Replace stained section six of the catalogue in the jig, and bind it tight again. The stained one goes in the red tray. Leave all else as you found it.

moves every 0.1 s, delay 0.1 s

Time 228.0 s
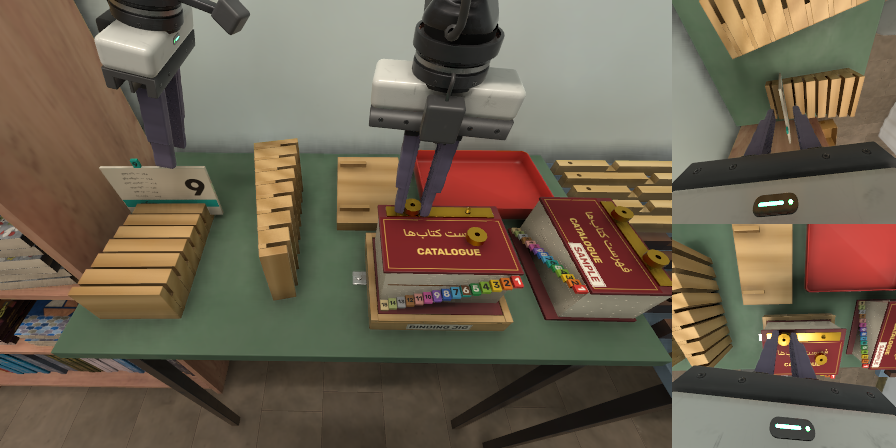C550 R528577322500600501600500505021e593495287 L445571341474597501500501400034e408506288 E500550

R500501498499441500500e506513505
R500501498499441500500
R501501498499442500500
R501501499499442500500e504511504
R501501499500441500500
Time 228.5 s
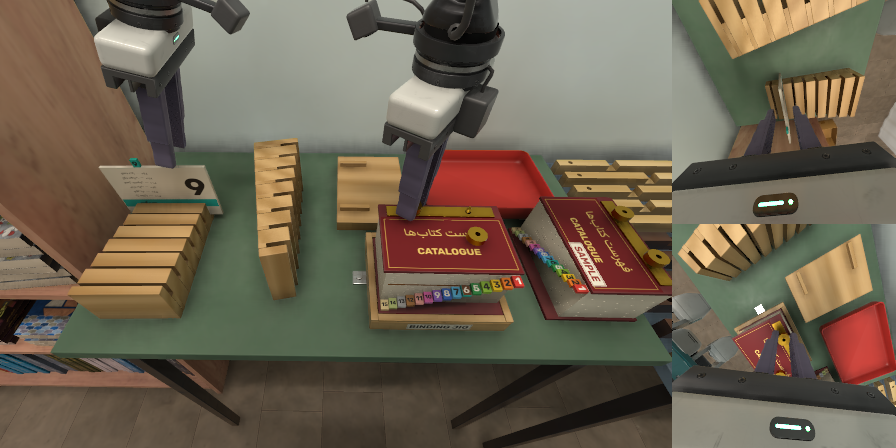C550 R528577322500600500549500587021e595501289 L445571341474597501500501400034e408506288 E500550

R501501499500441500500
R501501499499441500500
R501501499500442499500e501509504
R501501500500442500500
R501501500500441500500
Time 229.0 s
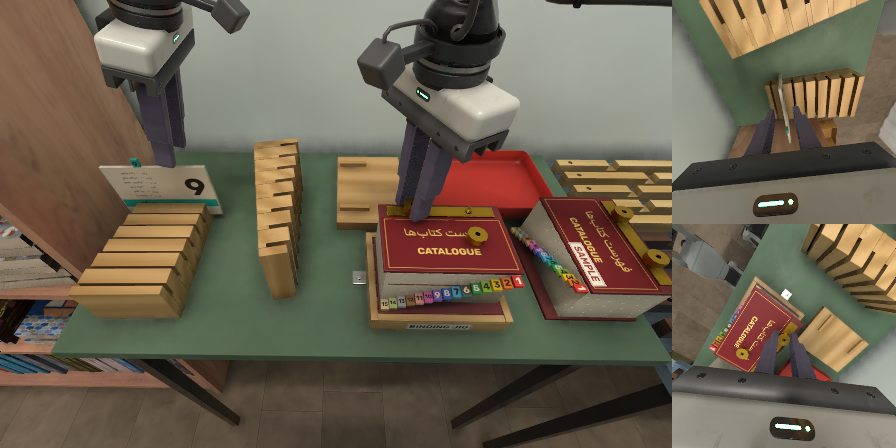C549 R528577322500600500443500582021e597508291 L445571342474597501500501400034e408506289 E500550

R501501500500441500500e500508503
R500501500500442500500
R500501500500442500500
R500501501500441500500
R499501501500441500500e500506502
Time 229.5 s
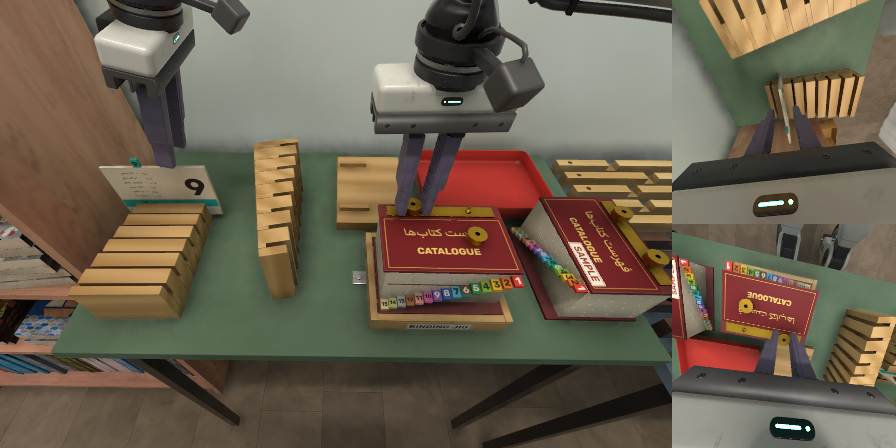C549 R528577322500600500404500473021e598514294 L445571342474597501500501400034e408506289 E500550

R499501501500441500500
R499501500500446500511
R499501500500467500500
R499501500500494500500
R499501500500524500500
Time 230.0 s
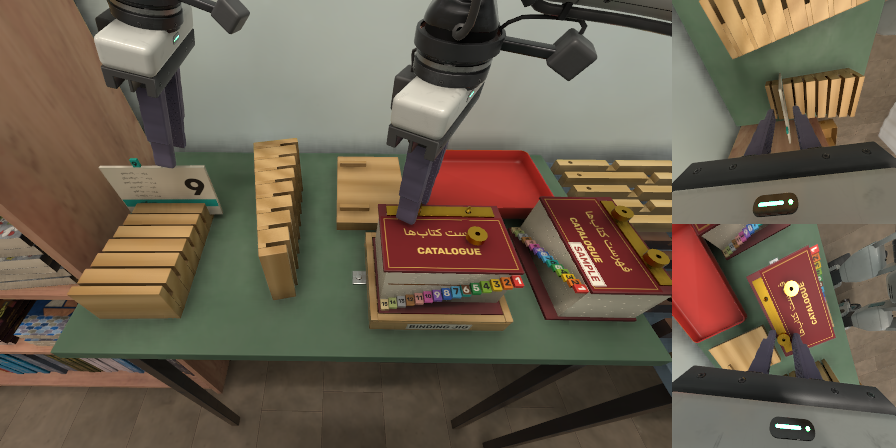C549 R528577322500600500446500416032e598517294 L445571341474597501500501400034e408506289 E500550

R499500500500547500500e499491498
R499500500501557500500
R500500500500559500500
R500500500500558500500e500491497
R500500500500558500500
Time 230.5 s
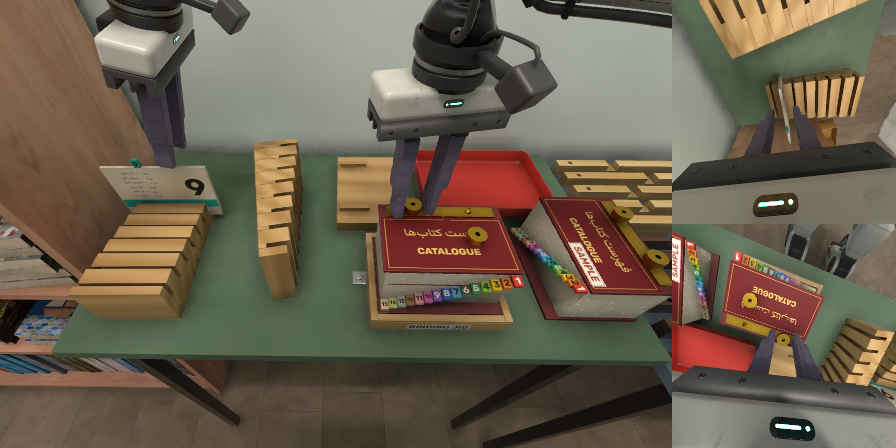C549 R528578322500600500400500492032e598514294 L445571342474597501500501400034e408506289 E500550

R500499500500558500500
R500500500500558500500e499489496
R500500500500558500500
R500500500500558500500
R500500500500559500500
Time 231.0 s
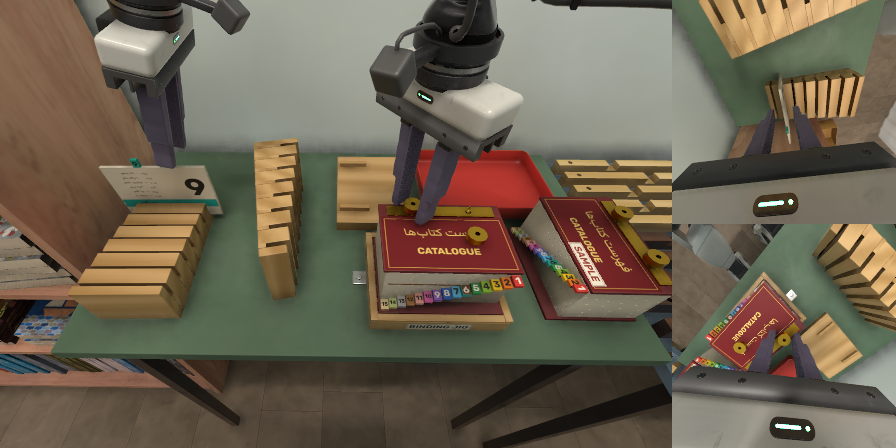C549 R528577322500600500449500586032e597508292 L445571341474597501500501400034e408506289 E500550

R500500500500559500500e498487495
R500500500500558500500
R500499500500558500500
R500500500500558500500
R500500500500558500500e496486494
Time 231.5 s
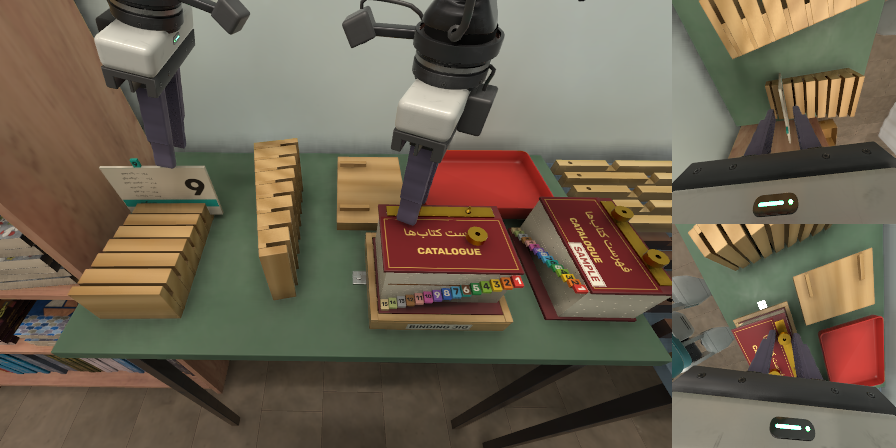C549 R528577322500600500555500583032e595502290 L445571342474597501500501400034e408506289 E500550

R500500500501558500500
R500500500500558500500
R500500500500558500500
R500500500500558500500e492484493
R500499499500558500500
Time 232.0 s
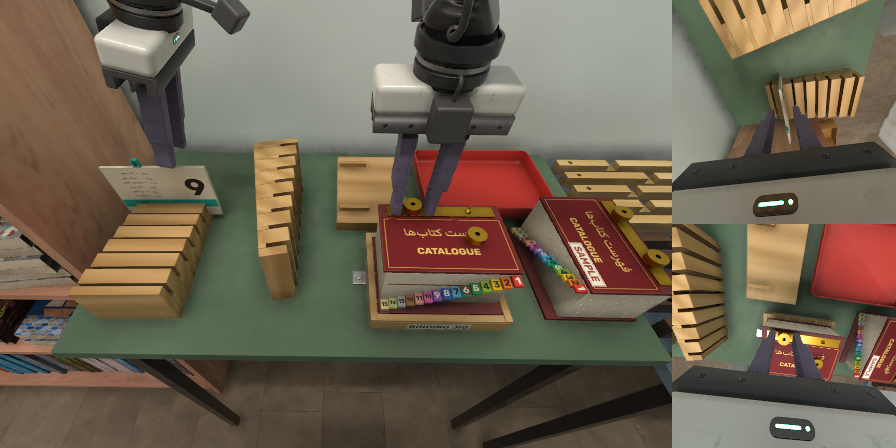C550 R528578322500600500599500487032e593496287 L445571341474597501500501400034e408506288 E500550

R500499500500558500500
R500500500500558500500
R500500500500558500500
R500500500499558500500e486483491
R500500500499558500500
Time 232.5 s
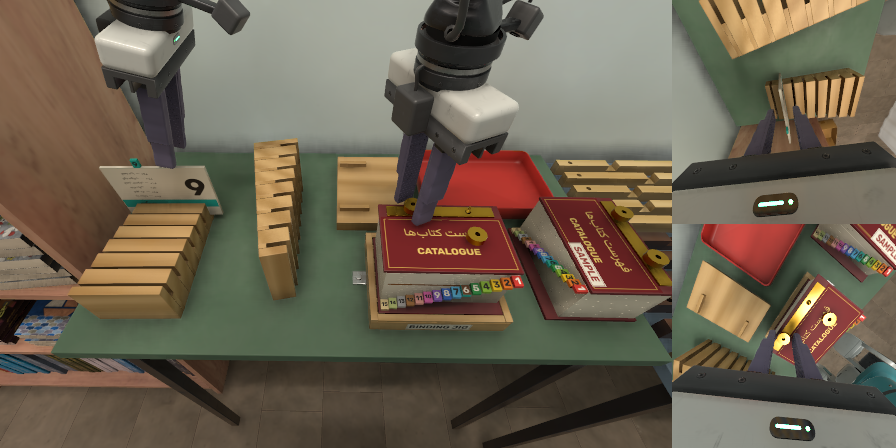C549 R528578322500600500532500405032e588487282 L445571342474597501500501400034e408506289 E500550

R500500500500558499500
R500500500500554499468
R500500500500535500500
R500500501500513500500
R500500500500502500500
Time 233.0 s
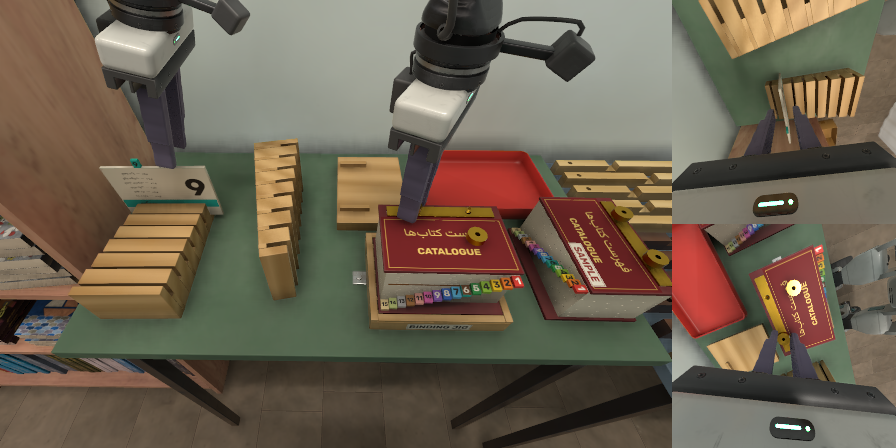C549 R528578322500600500448500414021e580479277 L445571342474597501500501400034e408506289 E500550

hold
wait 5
R500500499e497498498
hold
hold
hold
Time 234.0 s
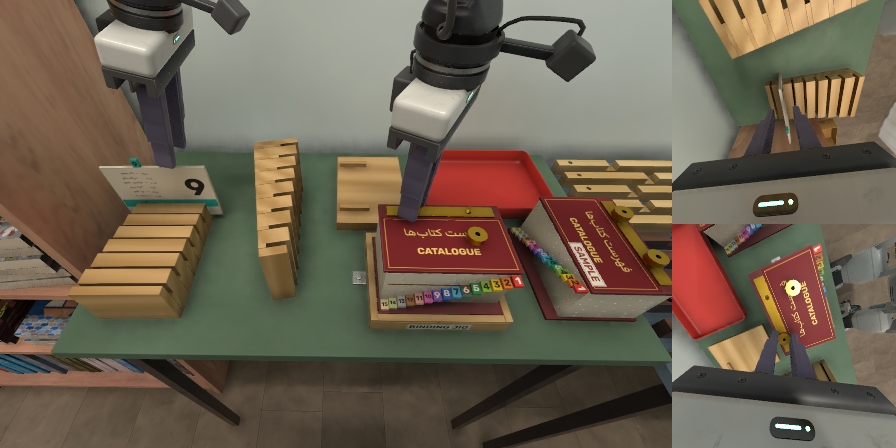C550 R528577322500600500448500414021e579478277 L445571341474597501500501400034e408506288 E500550

R500500499500475500500
R500500499500450500500
R500500499500442500500
R500500499499441500500
R500500499499441500500
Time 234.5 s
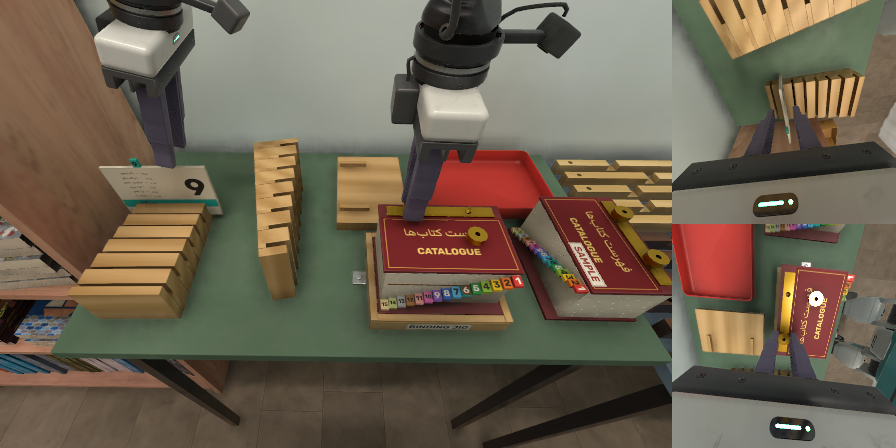C550 R528577322500600500505500400021e584483280 L445571341474597501500501400034e408506288 E500550

R500500499500441500500
R500500499500441501500e511515508
R500500499499441500500
R500500499499441500500
R500500499499442500500
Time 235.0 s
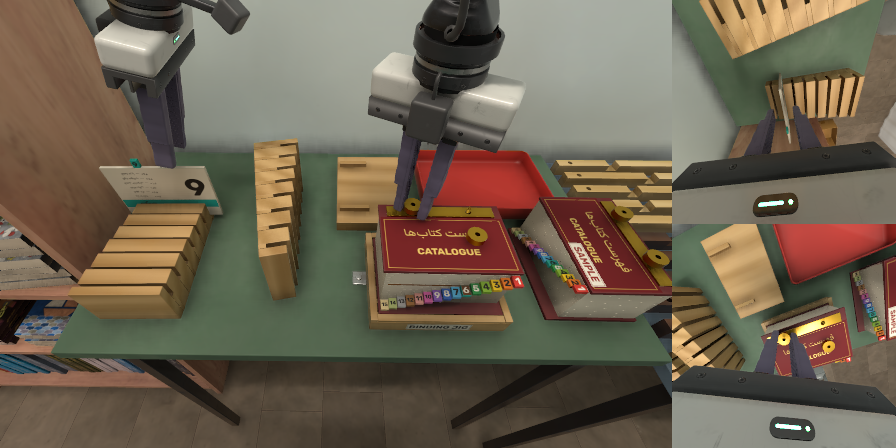C550 R528577322500600500592500461021e591492285 L445571341474597501500501400034e408506288 E500550

R500500499500442500500e507514506
R500500499500441501500
R500500499499441500500
R500500499499442500500e503511505
R499500499499442500500
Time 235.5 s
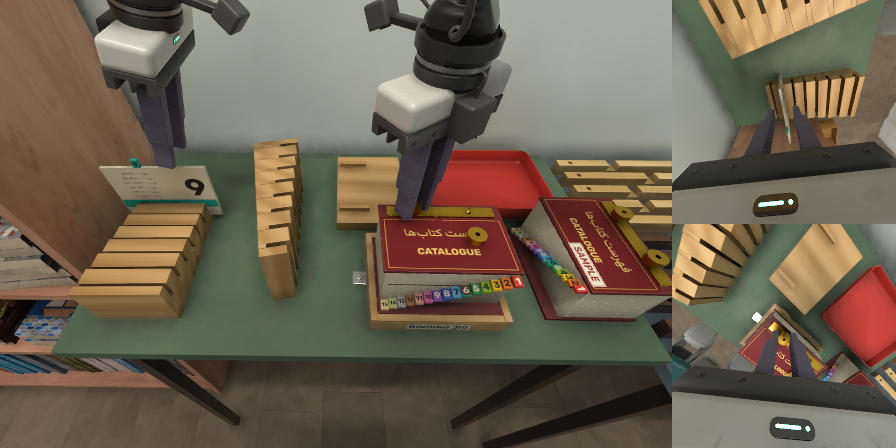C550 R528577322500600500575500566021e595500289 L445571341474597501500501400034e408506288 E500550

R499500499500441500500
R500500499499441500500
R500500499499441500500e503509503
R500500499499441500500
R500500499499442500500
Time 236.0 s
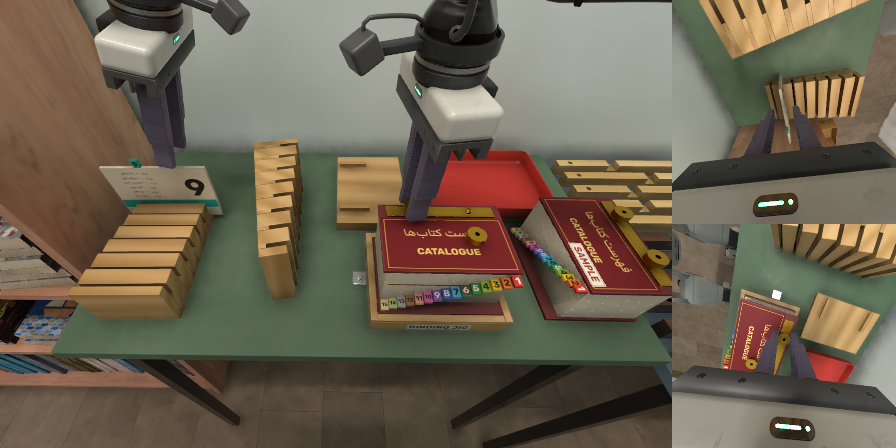C550 R528577322500600500473500596021e597506291 L445571341474597501500501400034e408506288 E500550

R500500499499442500500
R500500498500441500500e501509503
R500500498500441500500
R500500499499441500500
R500500499499442500500e500508503
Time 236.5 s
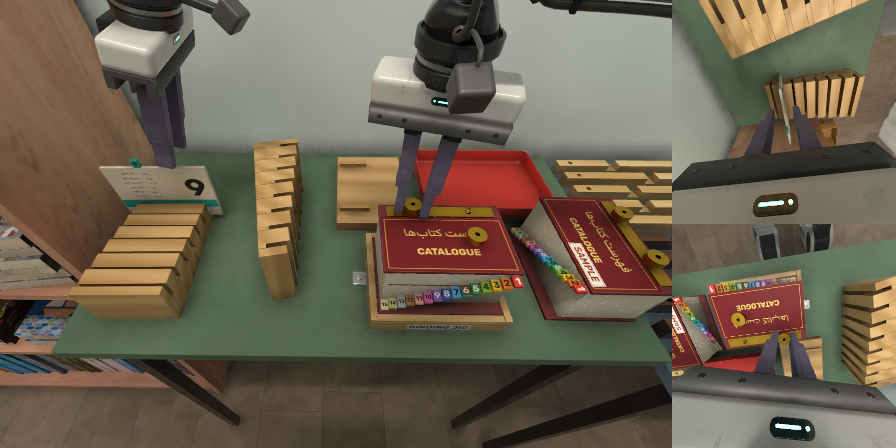C550 R528577322500600501402500518021e598512293 L445571341474597501500501400034e408506288 E500550

R500500499499442500500
R500500498500441500500
R500500499500445500511
R500500499499467500500e499502501
R500500499499494500500
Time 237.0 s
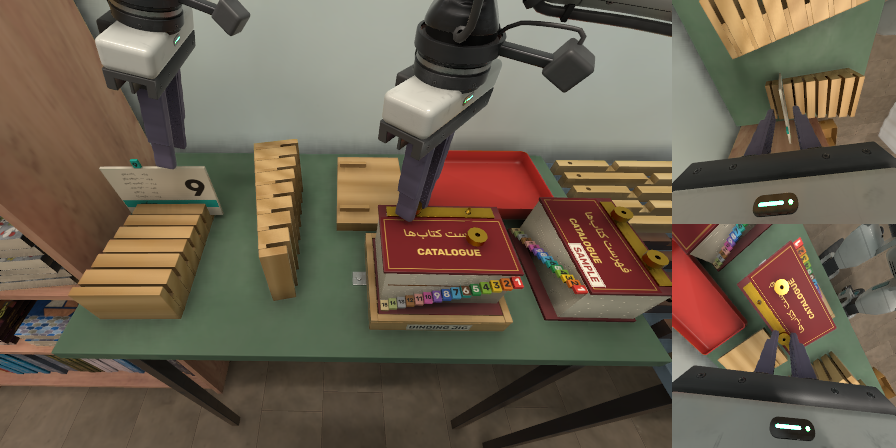C550 R528577322500600501439500420021e598517294 L445571341474597501500501400034e408506288 E500550

R500500499500525500500
R500500500500548500500
R500500500500557500500
R500500500500558500500e499490497
R499500500500558500500
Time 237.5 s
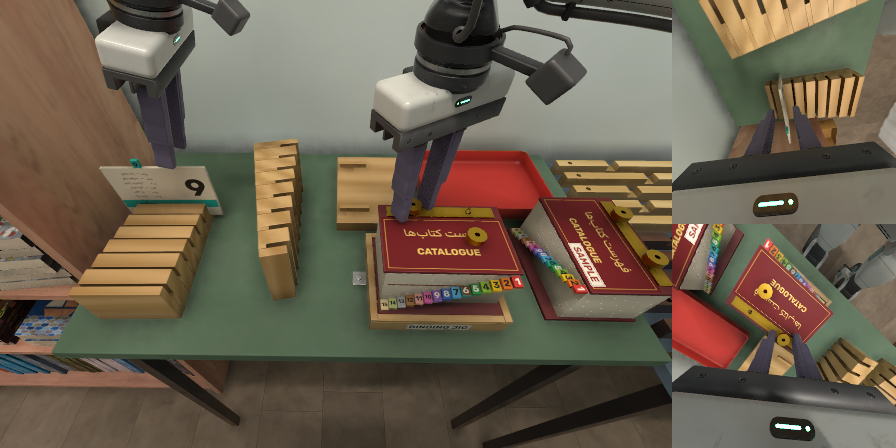C549 R528577322500600500404500471032e598514293 L445571341474597501500501400034e408506289 E500550

R500500500500558500500
R500500500500558500500e499488496
R500500500500559500500
R500499500500559500500
R500500500500558500500
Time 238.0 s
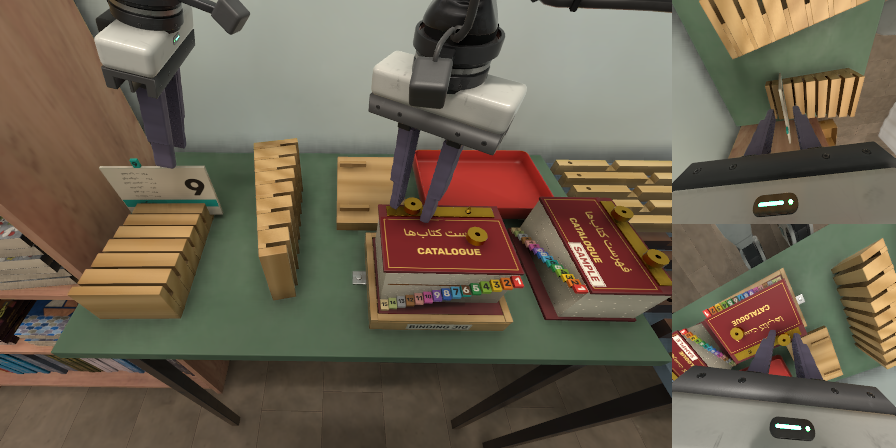C549 R528577322500600500424500565032e597509292 L445571342474597501500501400034e408506289 E500550

R500500500500558500500e498489496
R500500500500558501500
R500500500500558500500
R500500500500558500500e496488496
R500499500500558500500
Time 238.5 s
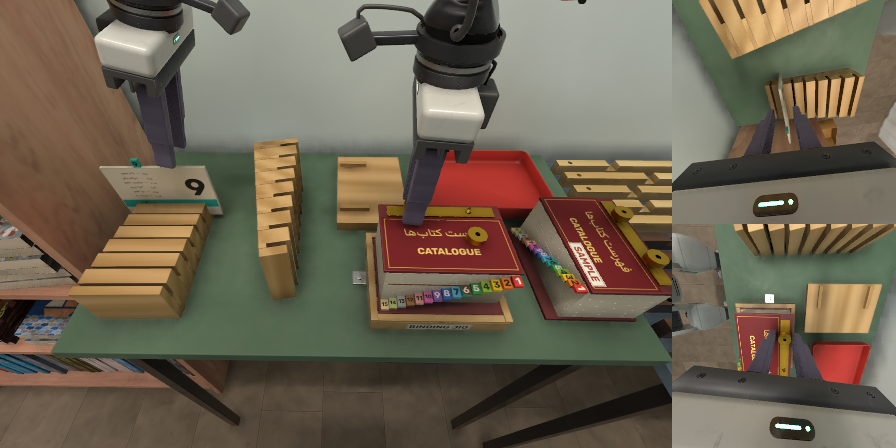C549 R528577322500600500535500594032e595502290 L445571341474597501500501400034e408506289 E500550

R500500500500558500500
R500500501500558500500e495486494
R500500500500558500500
R500500500500558500500
R500500500500558500500
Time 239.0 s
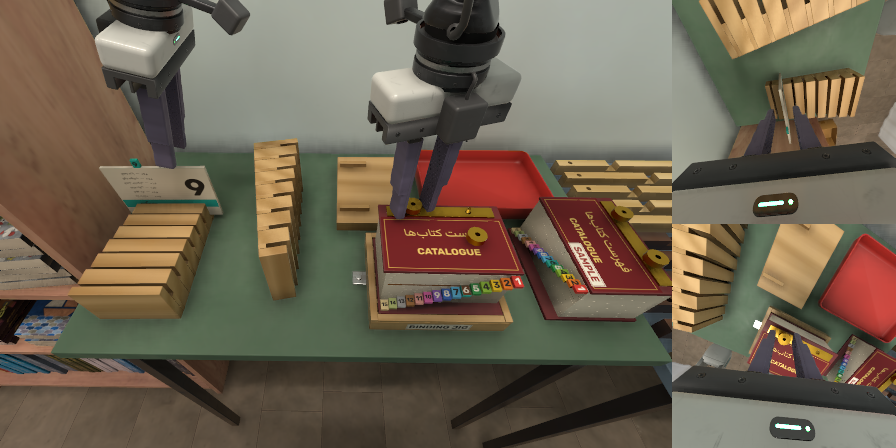C549 R528577322500600500598500521032e593496287 L445571341474597501500501400034e408506289 E500550

R500500500500558500500e491483492
R500500500500558500500
R500499500500558499500
R500500500500558499500
R500500500500558500500
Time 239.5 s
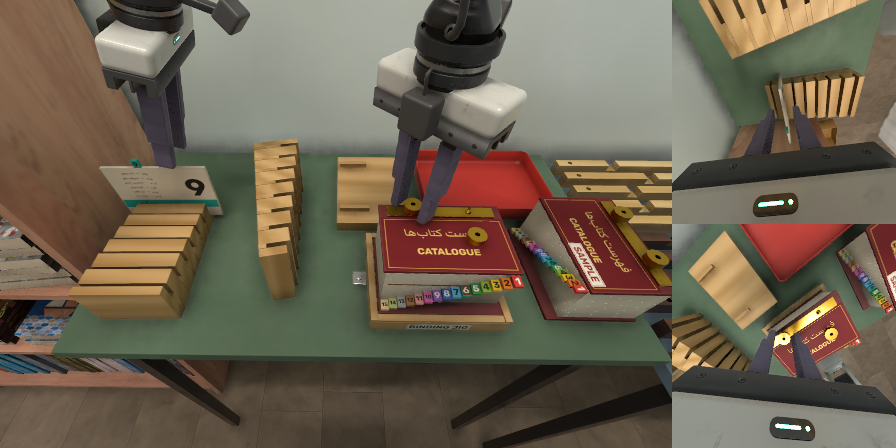C549 R528577322500600500562500421032e589488283 L445571342474597501500501400034e408506289 E500550

R500500499500558500500
R500500500500558500500e483483489
R500500500500555500468
R500499500500535500500
R500500500500513500500
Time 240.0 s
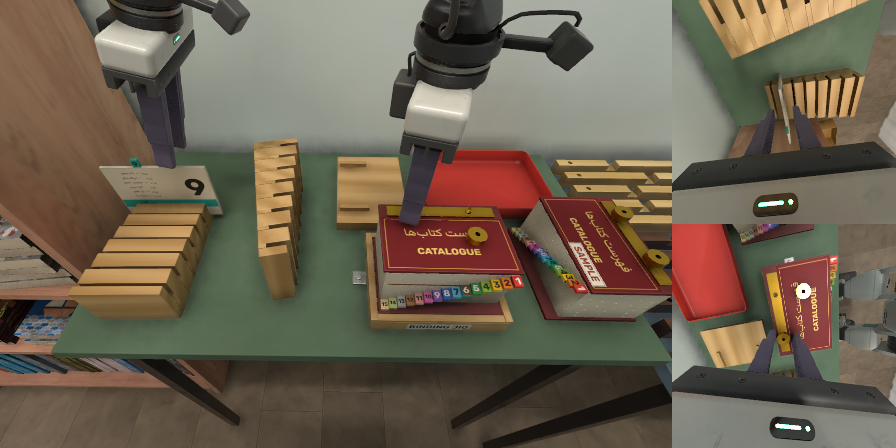C549 R528577322500600500458500409032e581479278 L445571341474597501500501400034e408506289 E500550

hold
hold
hold
hold
hold
R500500499500475500500
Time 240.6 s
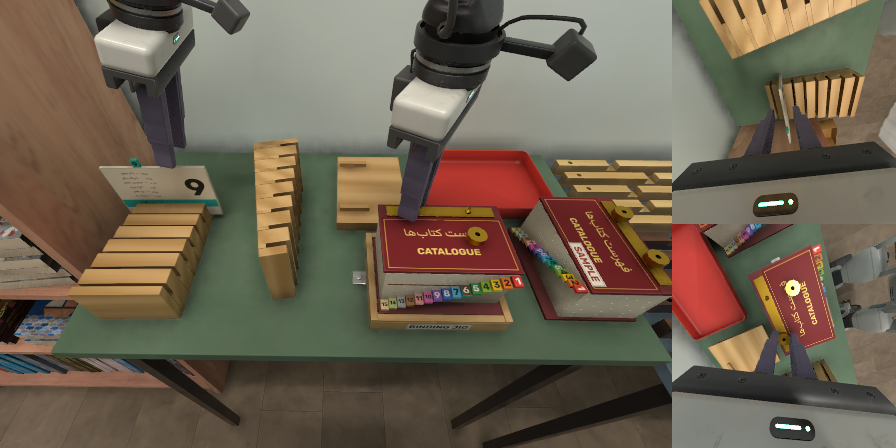C550 R528577322500600500448500415021e580479277 L445571341474597501500501400034e408506288 E500550

R500500499500450500500e513512508
R500500499499442500500
R500500499500441500500
R500500499500441500500
R500500499499441500500
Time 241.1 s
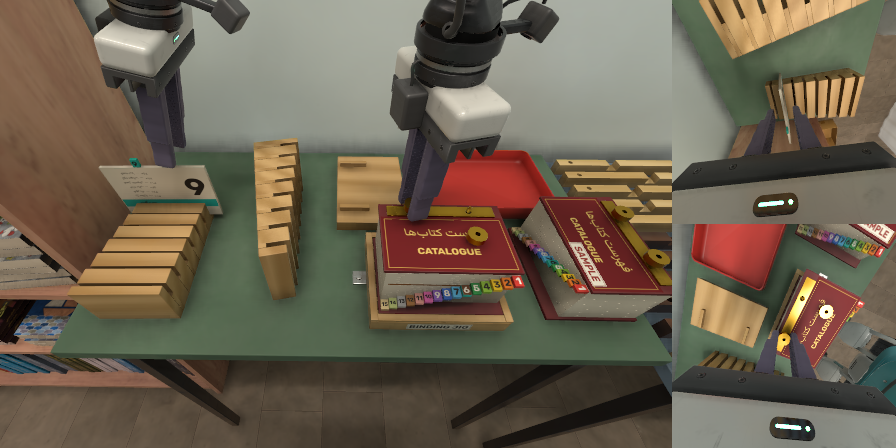C550 R528577322500600501537500407021e586485281 L445571341474597501500501400034e408506288 E500550

R499500499499441500500
R499500499499441500500e509514507
R500500499499441500500
R500500499500441500500
R500500499500441500500
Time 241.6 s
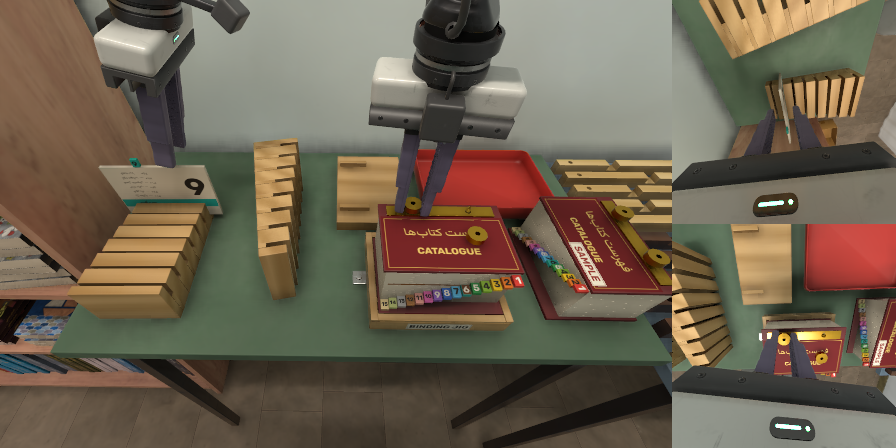C550 R528577322500600501600500504021e593495286 L445571341474597501500501400034e408506288 E500550

R500500499499440500500e506513506
R500500499499441500500
R500500499500441500500
R500500499499441500500
R500500499499441500500e503510504
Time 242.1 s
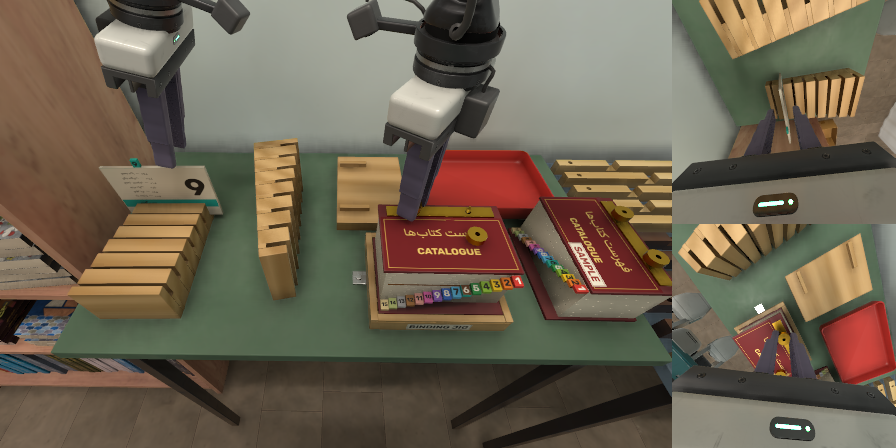C550 R528577322500600501549499587021e595501289 L445571341474597501500501400034e408506288 E500550

R500500499500442500500
R500500499500442500500
R500500499499441500500
R500500499499441500500e502509503
R500500499500442500500
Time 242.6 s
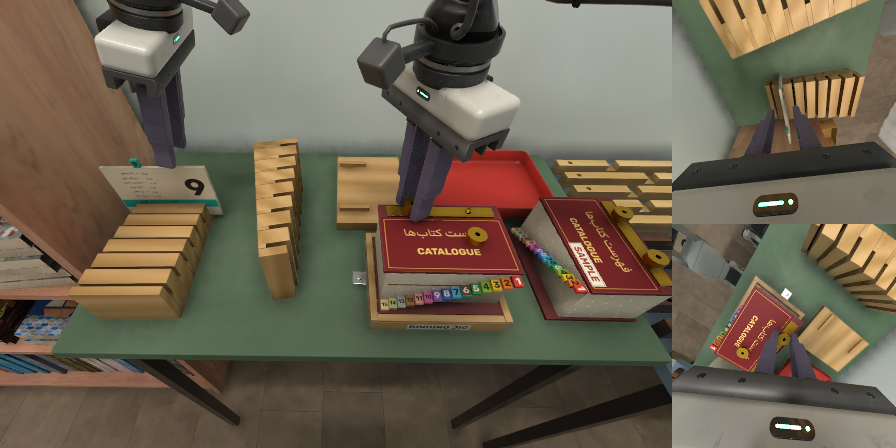C550 R528577322500600500443500582021e597508291 L445571341474597501500501400034e408506288 E500550

R500499499500441500500
R500500499499441500500
R500500499499442500500e500508503
R500500499500442500500
R500499499500441500500
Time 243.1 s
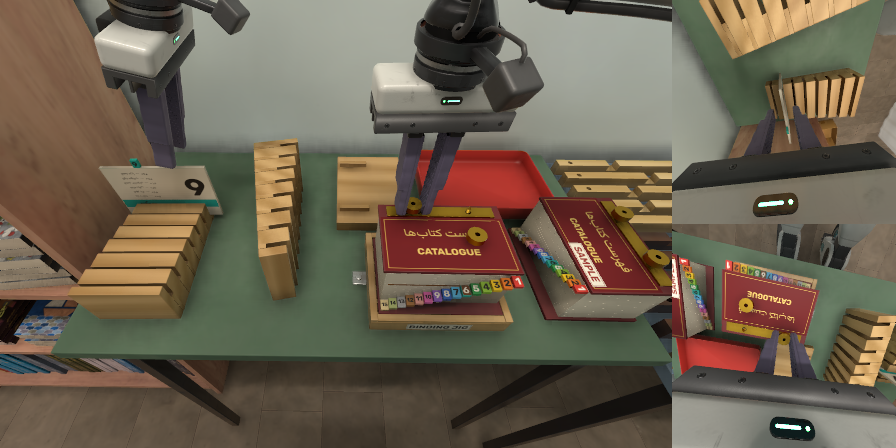C550 R528577322500600500401500485021e598513293 L445571341474597501500501400034e408506288 E500550

R500500499500441500500e500507502
R500500499499446500511
R500500499499467500500
R499500499500494500500
R499499499500524500500
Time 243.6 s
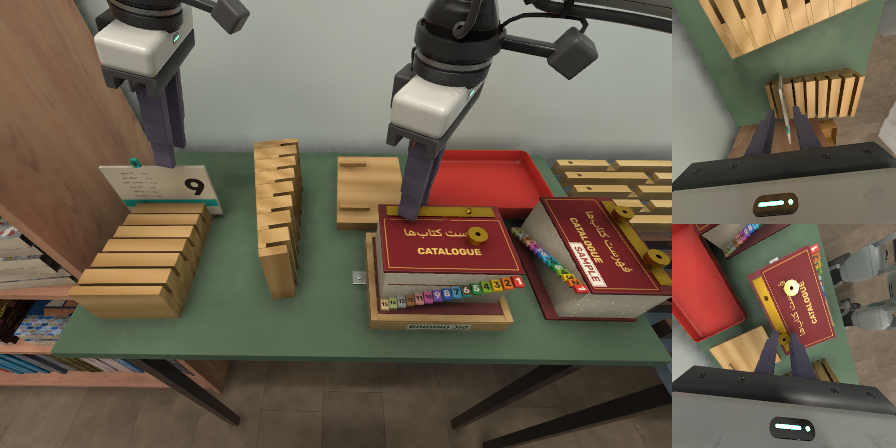C550 R528577322500600500445500417021e598516294 L445571341474597501500501400034e408506288 E500550

R500500499500548500500
R500500500500558500500e500490497
R500500500500558500500
R500499500500558500500
R500500500500558500500e499491497
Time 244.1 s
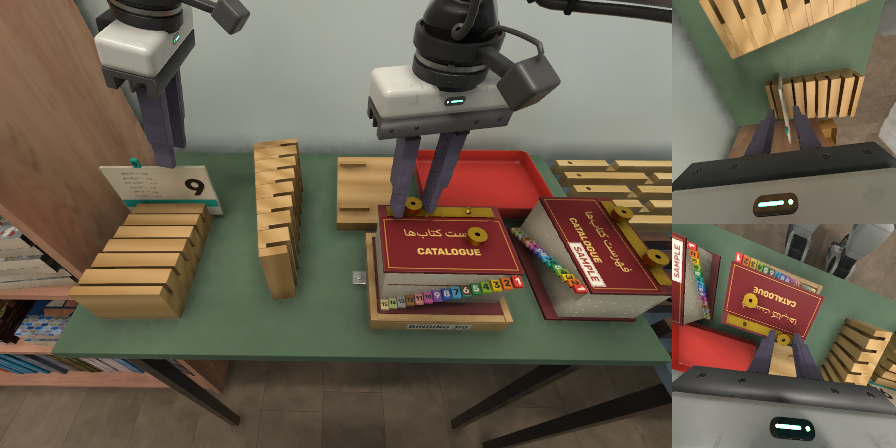C549 R528577322500600500400500492032e598513293 L445571342474597501500501400034e408506289 E500550

R500500500500558500500
R500500500500559500500
R500500500500559500500e499489496
R500500500500558501500
R500500500500558500500
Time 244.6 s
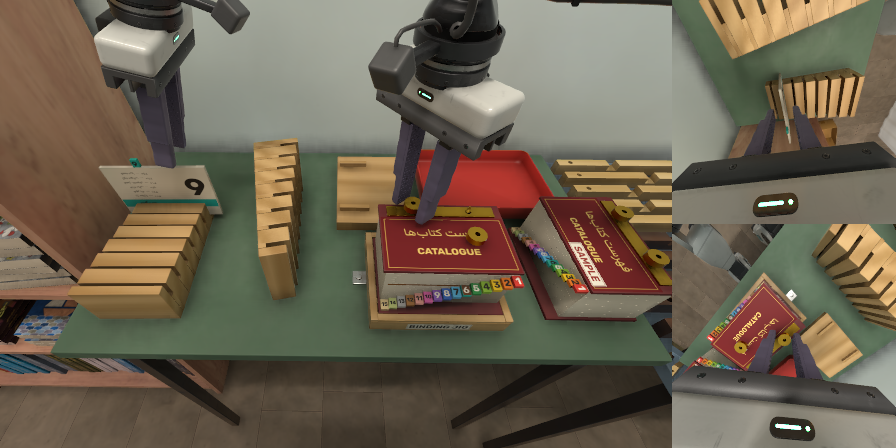C550 R528577322500600500450500586032e597508292 L445571341474597501500501400034e408506288 E500550

R500500500500558500500e497488496
R500500501500558500500
R500499500500558500500
R500500500500558500500e496487495
R499500500500558500500
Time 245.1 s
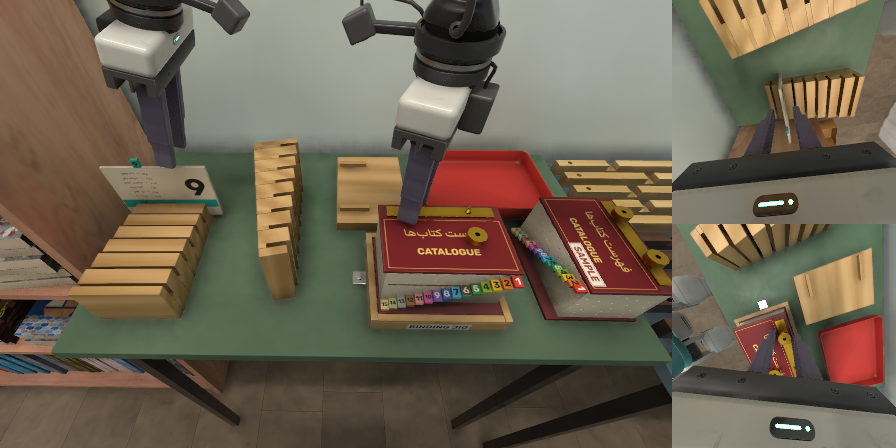C549 R528577322500600500555500583032e595502289 L445571342474597501500501400034e408506289 E500550

R500500500500558500500
R500500500500558500500
R500500500500558500500e493485493
R500500500500558499500
R500499500500558499500
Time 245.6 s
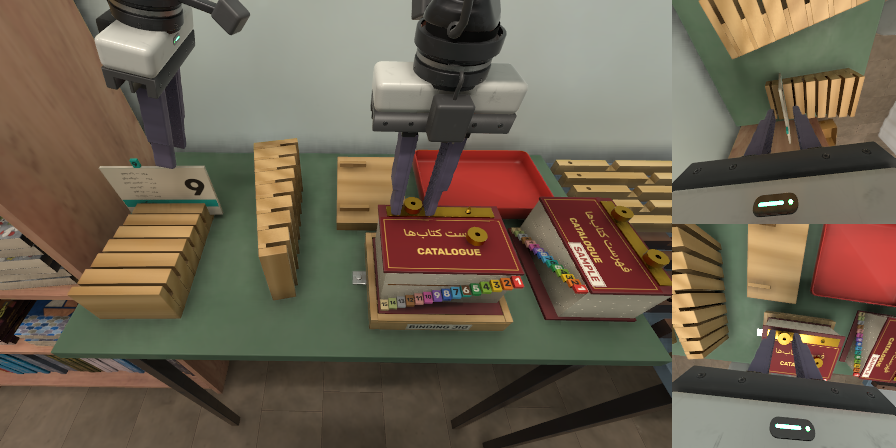C549 R528577322500600500599500487032e593495286 L445571341474597501500501400034e408506289 E500550

R500499500500558500500
R500500500500558500500
R500500500500558500500e488482491
R500500500500558500500
R500500500500558500500
